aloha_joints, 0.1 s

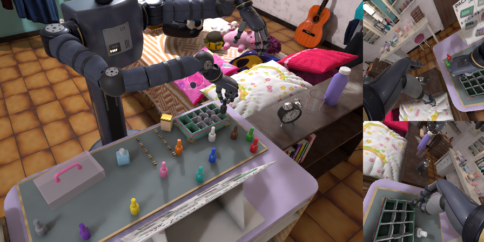R joints 85 -3 -83 68 73 -57 15, 566 195 144, 2 2 -100, 53 85 2, 6, tips 16 36 124, 24 57 125, 6 58 126, -10 43 56, -22 42 51. L joints 90 57 -55 102 72 -97 38, 553 302 338, 0 0 -100, -100 0 0, 96, tips 15 12 123, 21 -106 124, 4 -106 125, -13 -107 122, -28 -104 102. Torso joints 682. Base. Camera 1075 -532 831, -53 51 -68, 67 74 3
[1.578, 0.990, -0.954, 1.782, 1.256, -1.696, 0.665, 1.00, 0.015, 0.012, 0.123, 0.021, -0.106, 0.124, 0.004, -0.106, 0.125, -0.013, -0.107, 0.122, -0.028, -0.104, 0.102, 1.482, -0.045, -1.454, 1.194, 1.279, -0.999, 0.257, 0.06, 0.016, 0.036, 0.124, 0.024, 0.057, 0.125, 0.006, 0.058, 0.126, -0.010, 0.043, 0.056, -0.022, 0.042, 0.051, 0.682, 0.000, 0.000, 0.000]

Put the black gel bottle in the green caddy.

[1.574, 0.993, -0.955, 1.786, 1.255, -1.693, 0.667, 1.00, 0.015, 0.012, 0.123, 0.021, -0.106, 0.124, 0.004, -0.106, 0.125, -0.013, -0.107, 0.122, -0.028, -0.104, 0.102, 1.464, -0.012, -1.496, 1.256, 1.223, -0.935, 0.312, 0.00, 0.016, 0.045, 0.122, 0.023, 0.053, 0.124, 0.005, 0.053, 0.124, -0.010, 0.043, 0.056, -0.022, 0.042, 0.051, 0.683, 0.000, 0.000, 0.000]
